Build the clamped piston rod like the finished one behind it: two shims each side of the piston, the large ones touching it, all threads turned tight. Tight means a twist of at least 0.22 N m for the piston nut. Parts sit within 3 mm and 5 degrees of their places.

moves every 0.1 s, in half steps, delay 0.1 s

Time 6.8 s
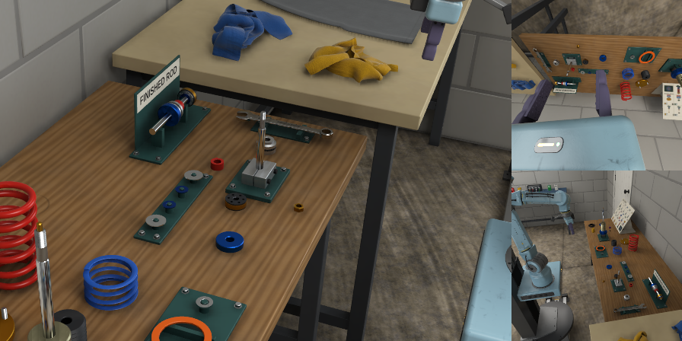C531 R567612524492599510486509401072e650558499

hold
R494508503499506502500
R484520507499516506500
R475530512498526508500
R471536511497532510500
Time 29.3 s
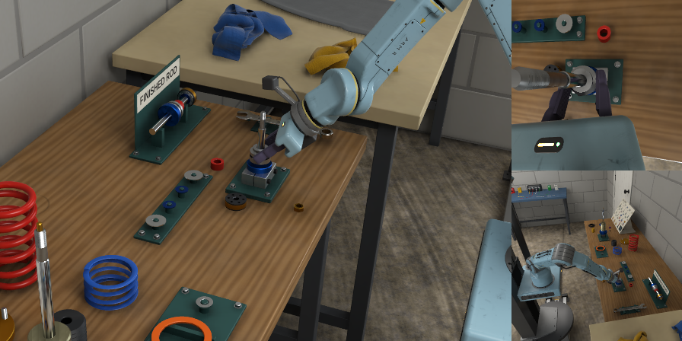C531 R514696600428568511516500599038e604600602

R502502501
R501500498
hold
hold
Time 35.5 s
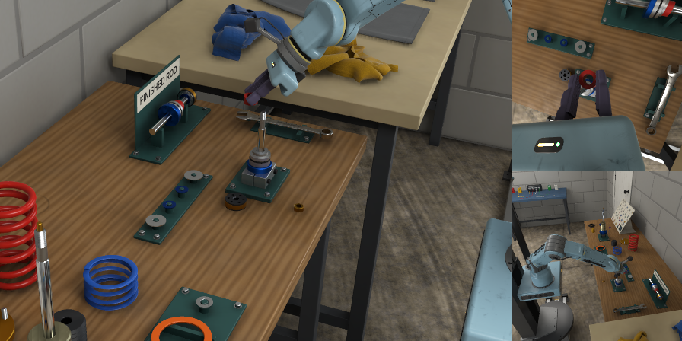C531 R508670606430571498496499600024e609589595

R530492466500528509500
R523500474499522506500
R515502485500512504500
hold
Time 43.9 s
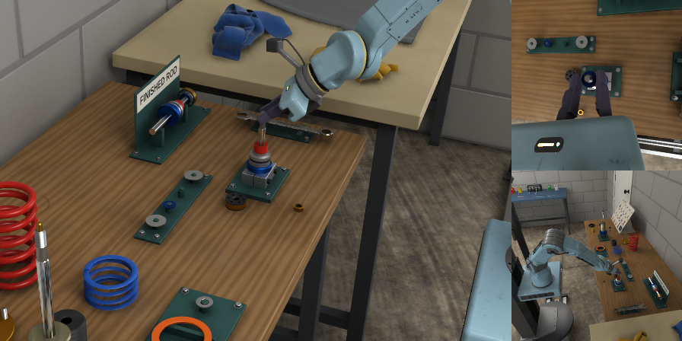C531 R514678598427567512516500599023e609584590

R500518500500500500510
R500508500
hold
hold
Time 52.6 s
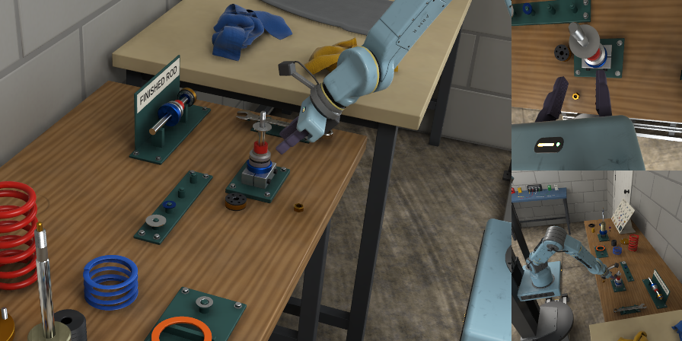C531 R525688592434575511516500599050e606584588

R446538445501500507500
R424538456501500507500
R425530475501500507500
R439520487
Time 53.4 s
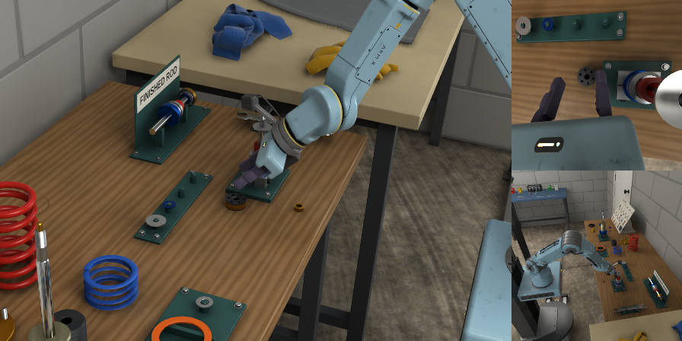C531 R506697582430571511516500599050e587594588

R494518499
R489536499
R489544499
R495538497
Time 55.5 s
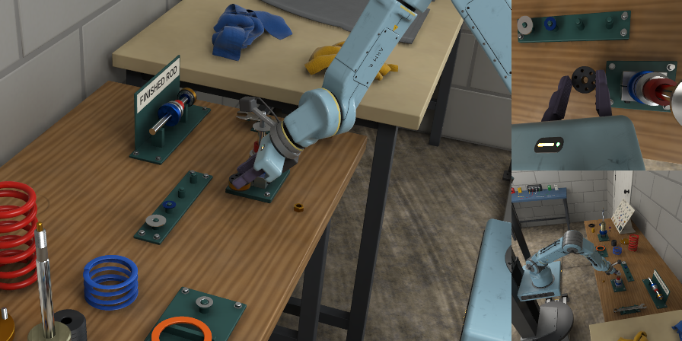C531 R506692580430571511516500599038e589590585

R519404511e559428455
R522406526e564438462
R523416542e564454476
R520438559e556476499
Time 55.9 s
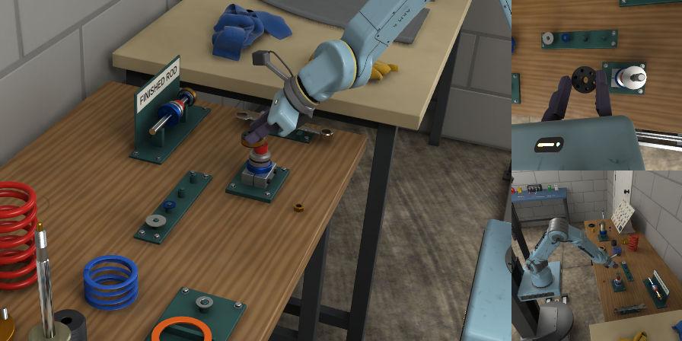C531 R511674584430571511516500599038e599579578

R518460571e545496518
R515488568e531512531
R511506554e518518533
R505508532e508514523
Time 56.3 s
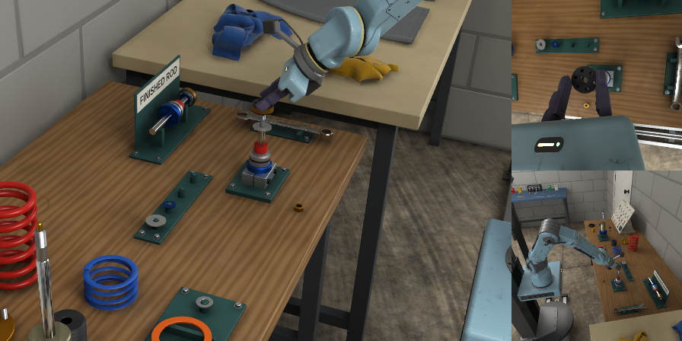C531 R514667598430571511516500599038e609576580

Re502506508
hold
R500498500
hold
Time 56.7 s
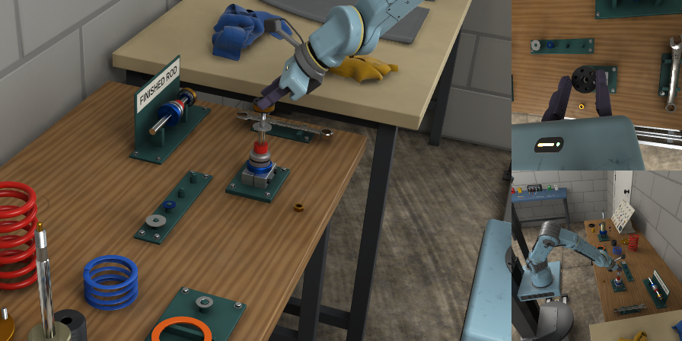C531 R515668601430571511516500599038e610578583

R500504500
R499510497
R499514497
R499520497
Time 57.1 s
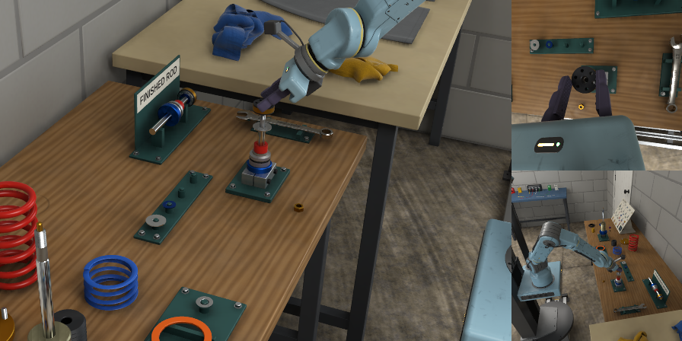C531 R515670601430571511516500599038e610579584

R501532498
R500538500e488522521
R500530500e490518515
R500518500500500500510e492510510
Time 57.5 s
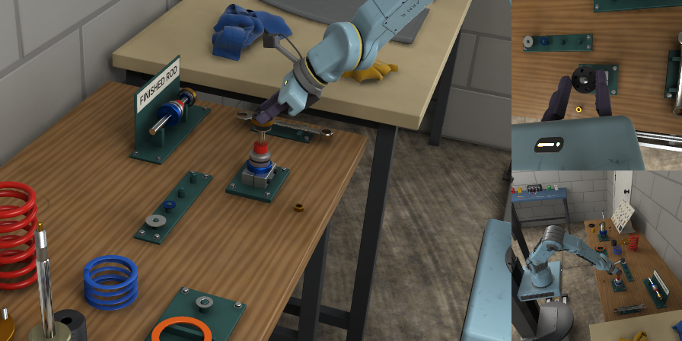C531 R514676600430571511516500599038e608582587

R502508501e497504505
Re499502502
hold
hold
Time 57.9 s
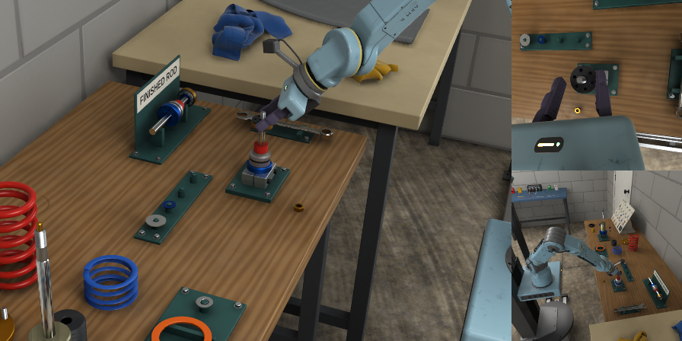C531 R515678600430571511516500599048e607584588

hold
R499498502
R496496503
R482486492
R461478479
R442482457499500502500
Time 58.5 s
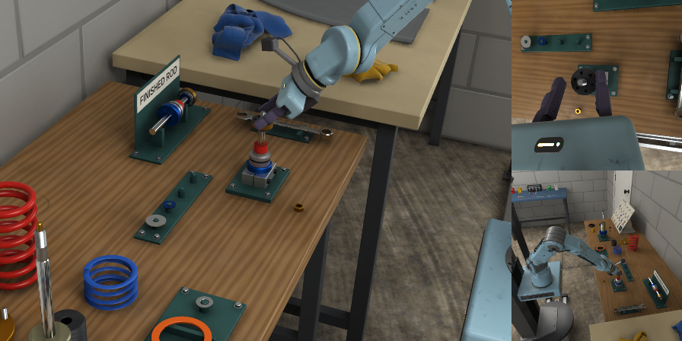C531 R513676601430571512516500599048e606583587

R431492444499502502500
R431514439501504503500
R434528434501504503497
R440538435501504503500e422520459
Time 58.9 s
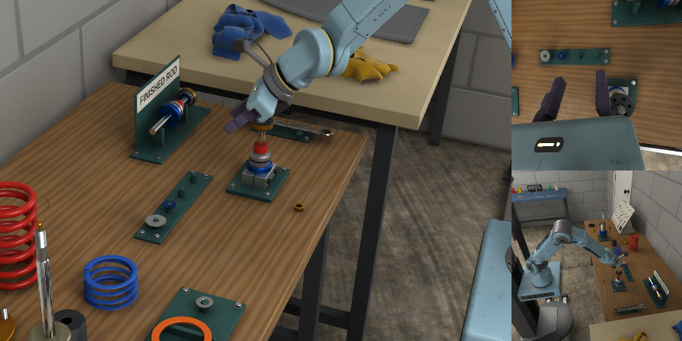C531 R499675589429570512517500598048e592582578

R441540433501504503500
R442540431501504503500
R441538433501504503500
R443538434501504503500
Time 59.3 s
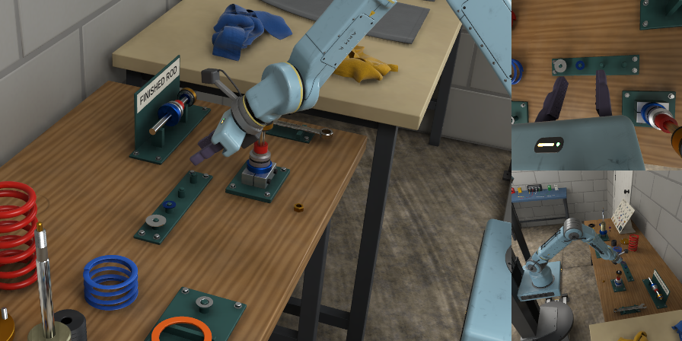C531 R486684575429568515521500598045e575587569

R446540436501504503500
R456540444
R470532459501502503500
R486518479
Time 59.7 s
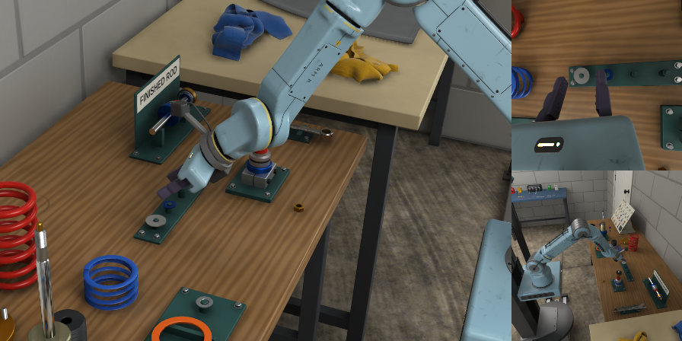C531 R474693561428567517523500597045e562595560

R495506493
hold
hold
R495518502
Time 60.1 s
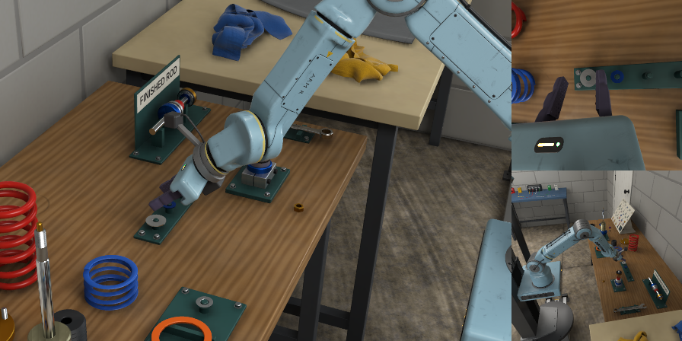C531 R472695559427566518524500597045e559597559

R490536501
R490544501
R494538499
R496530495
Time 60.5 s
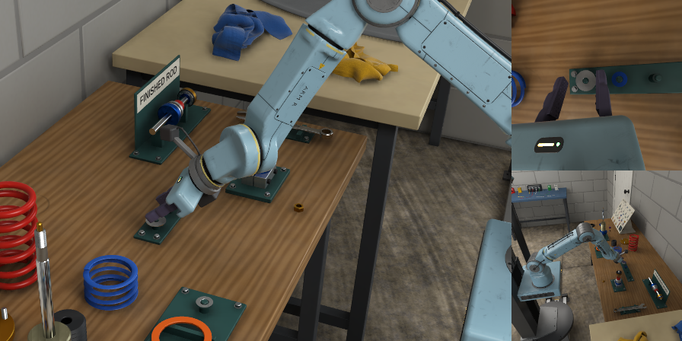C531 R470702559427567518524500597045e556603561

R497522494
R499512497
R500504500
hold
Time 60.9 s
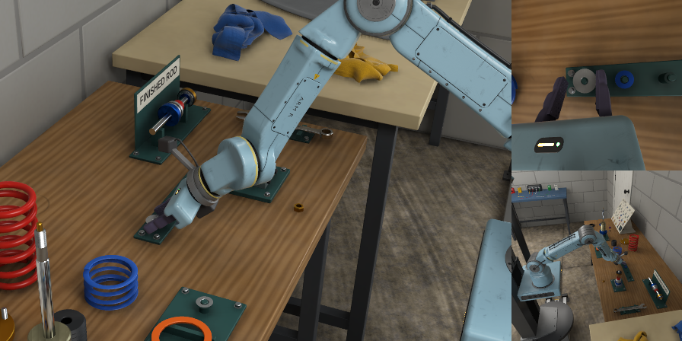C531 R470706558427566518524500597045e554607562

R500500500500500500460
R500500500500500500460
R500500500500500500460
R500500500500500500465
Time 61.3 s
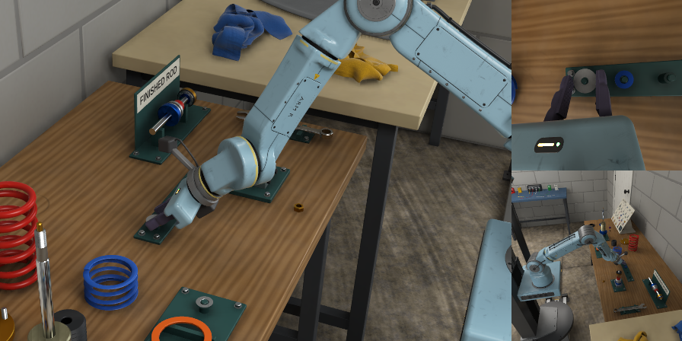C531 R470706558427566518524500597034e554607562

hold
hold
hold
hold
R501490503
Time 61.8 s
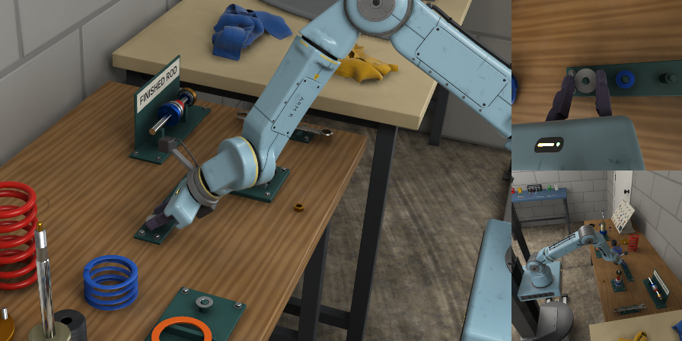C531 R470706558427566518523500597033e554607562

R503478504
R510458510
R522440519
R538432535500498500500
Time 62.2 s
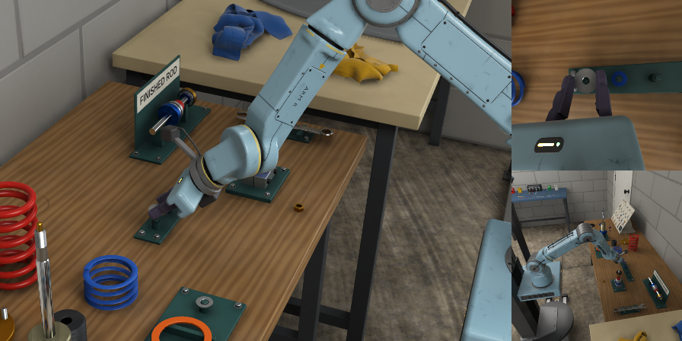C531 R471700559427566518524500597033e556603561

R552430551500496500500
R560436558498496499500
R564440562499496497500
R563448564501496498500
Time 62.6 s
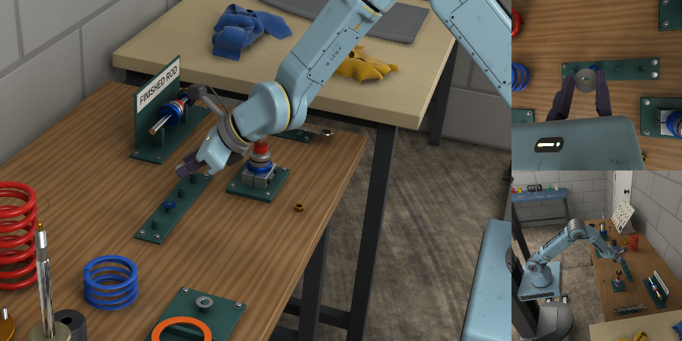C531 R483685570427567516521500598033e571590567

R564452567500496500500
R568456572
R569462570500496500500
R569470570500496500500
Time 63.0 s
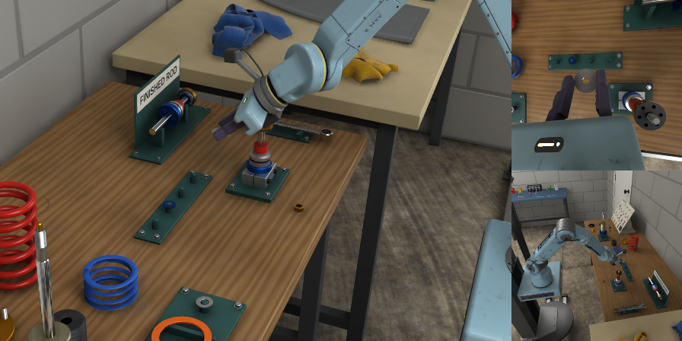C531 R498675585427567514519500598033e589582576

R573480570500496500500
R565492561
R549504543
R527506522
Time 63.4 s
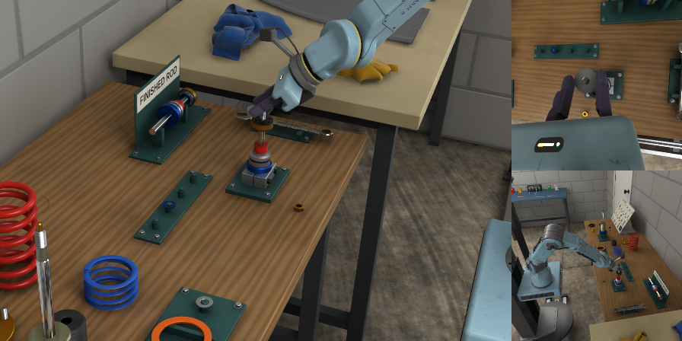C531 R513671599427567512516500599033e610582587

R510502508
hold
hold
R498502499
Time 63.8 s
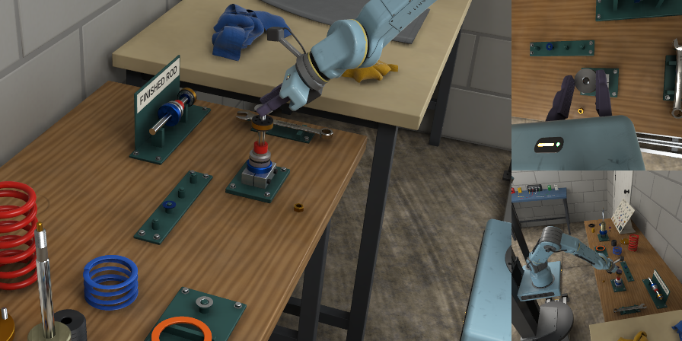C531 R514672600427567512516500599033e611582588

R496506498
R497514496
R499520497e490508506
R499520497e490510506
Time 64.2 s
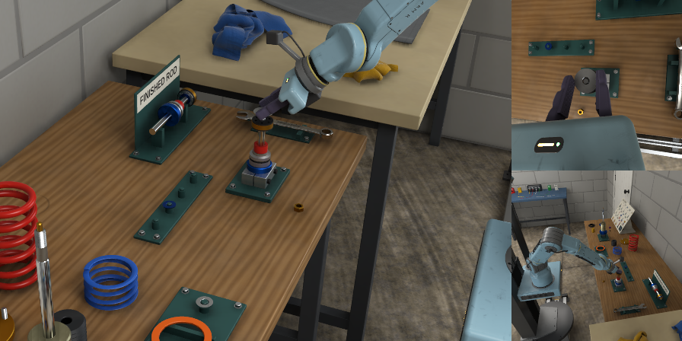C531 R514674600427567512516500599033e609583589

R500516500500500500510e493510508
Re497506505
R500506500
hold
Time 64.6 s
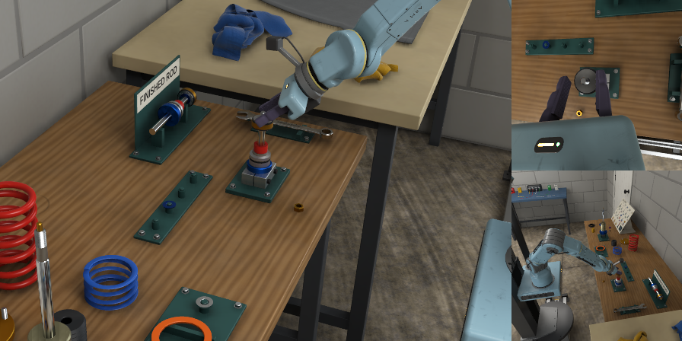C531 R514676600426566512516500599044e609584590

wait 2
R499502502
R496500503
R479498493
R457496479
R436498458
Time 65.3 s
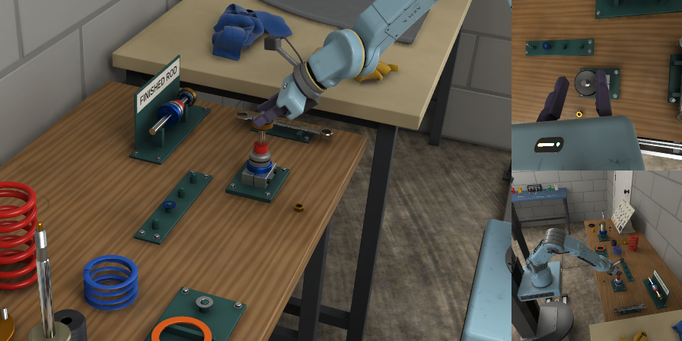C531 R512676600426567513517500599044e607584589

R430504445500500500491
R428516440
R433530438
R436540442
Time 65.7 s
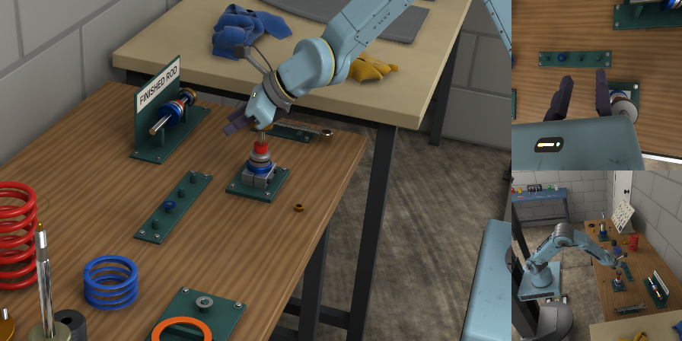C531 R498677589427567512516500599035e592585581

R439548446e422534471
R441554449e424538472
R444552453e429542475
R451546460e444540478
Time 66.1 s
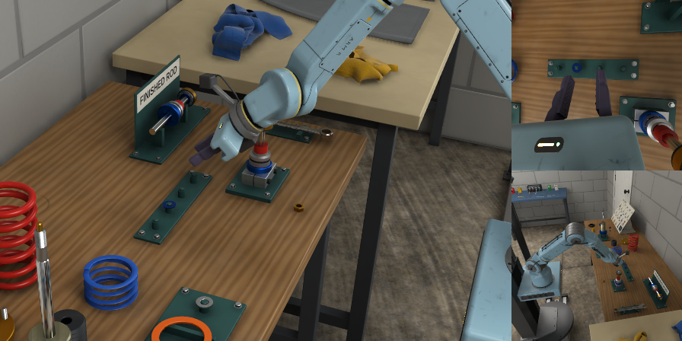C531 R484687577427567512516500599035e575592575

R464534471e460532482
R483516486e480516491
R496504495e495504497
hold
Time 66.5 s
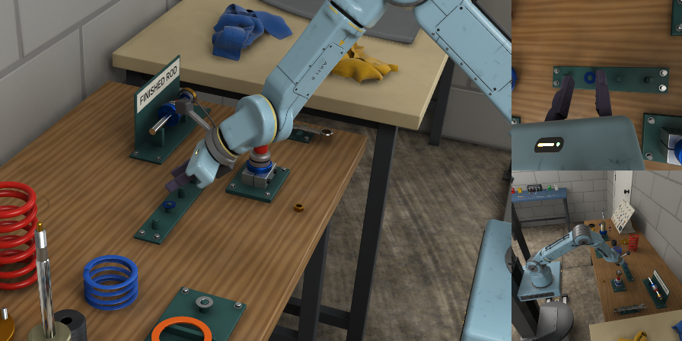C531 R476695571427567512516500599035e566599571

hold
R494518499
R490536497
R490546497
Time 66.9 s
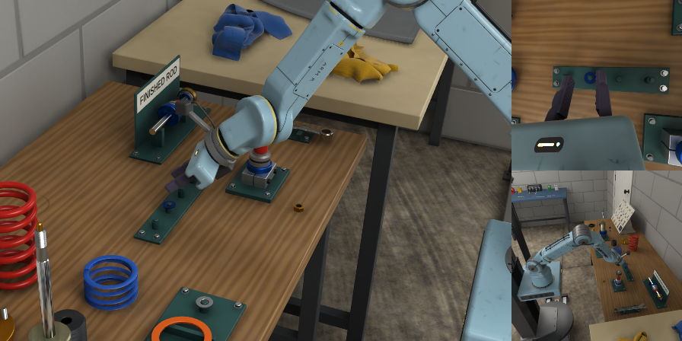C531 R476696571426567512516500599035e565600572

R493538496
R496530495
R498524495
hold
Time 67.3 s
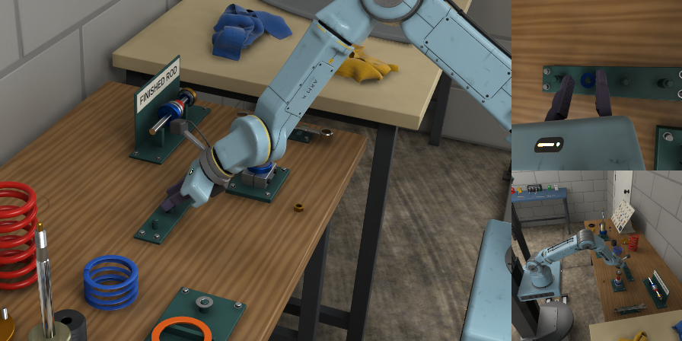C531 R474705570427567512516500599035e561607574

R499504497
hold
R500500500500498500465
hold
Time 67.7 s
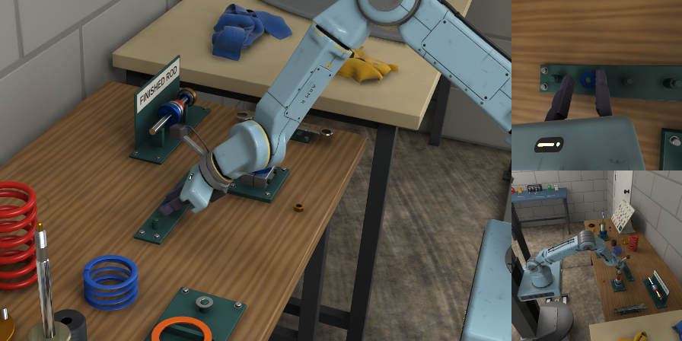C531 R474706569427567512516500599035e561608574

hold
hold
hold
hold
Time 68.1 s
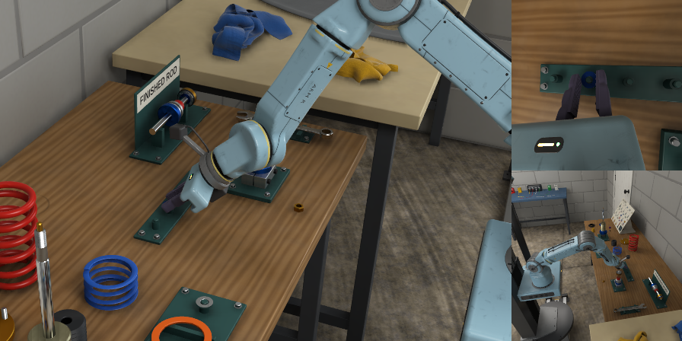C531 R474706569426567512515500599023e561608574

hold
hold
R499492502
R503480504
R511458508
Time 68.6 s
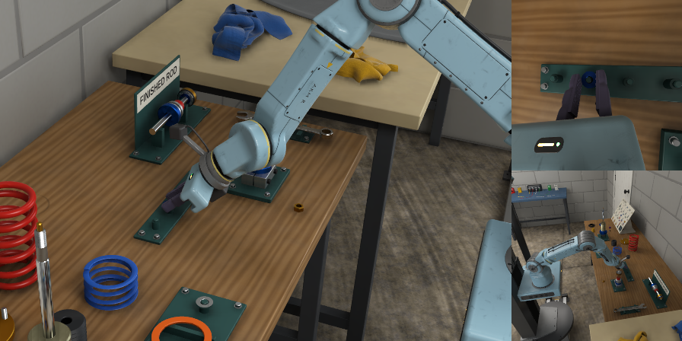C531 R474705569426567512515500599022e562607574

R524440515
R541432529
R557432542
R567434553
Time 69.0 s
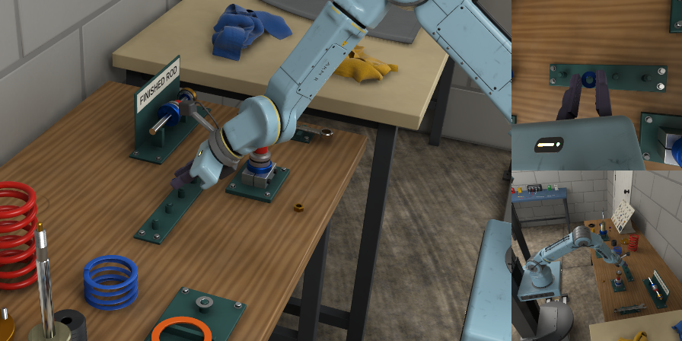C531 R479694573426567512516500599022e569598574

R569438554
R570444555
R573446558
R575454559
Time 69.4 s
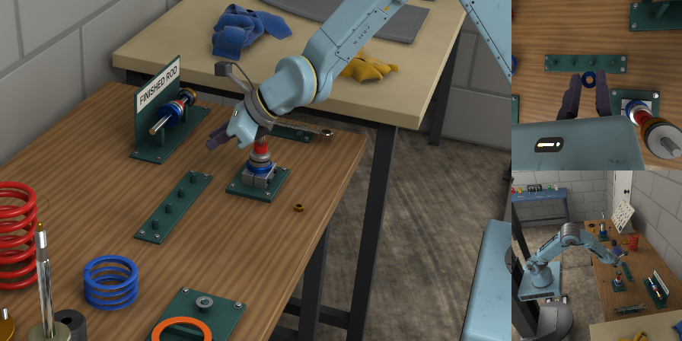C531 R494680584426567512516500599022e587587580

R574464557
R569476549
R555488537
R528498520
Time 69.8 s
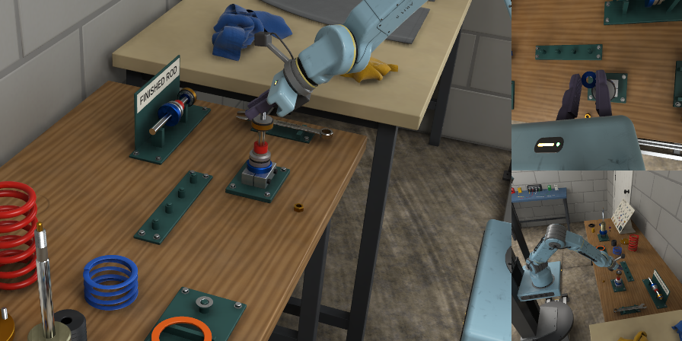C531 R510672596426567512516500599022e607582585

R508500507
hold
hold
R500504500
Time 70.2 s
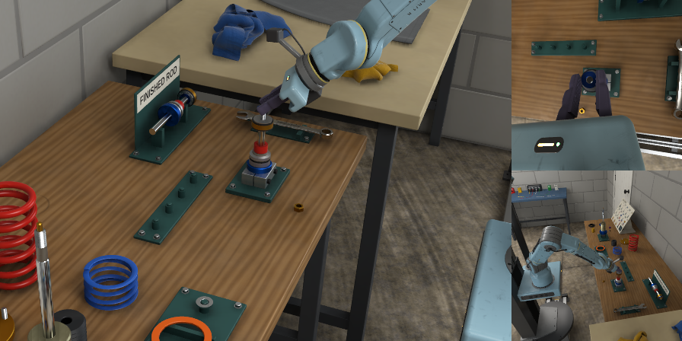C531 R514672599426567512515500599022e611582587

R499508497
R499514497
R499518497e486504501
R498518499e487504502
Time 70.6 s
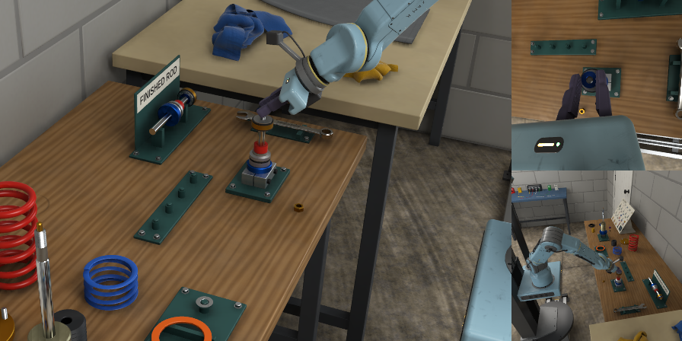C531 R514673599426567512516500599022e610583588

R500514500500502500510e493506505
hold
hold
hold
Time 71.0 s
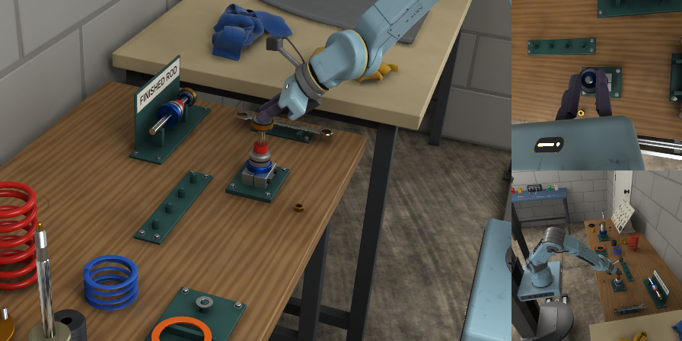C531 R514675599426566512516500599032e609583589

hold
hold
R500504500
R503502499
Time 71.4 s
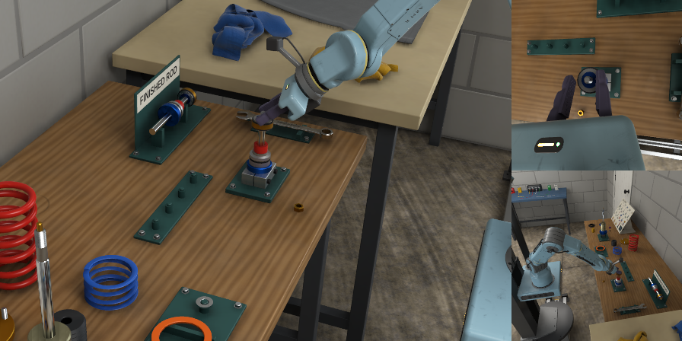C531 R514676599426566513517500599033e608583589

R521502486
R540504469502496496500
R544510461519478486500
R534514464537458475500
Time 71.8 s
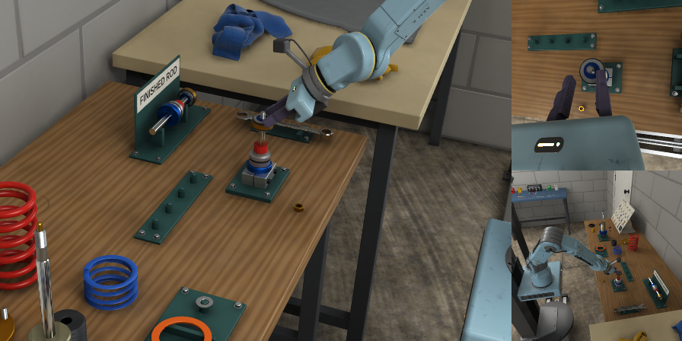C531 R518676596426567512515499599033e611582588

R525514468547446469500
R520516472547442469500
R514518474544442469500
R513520475541440470500
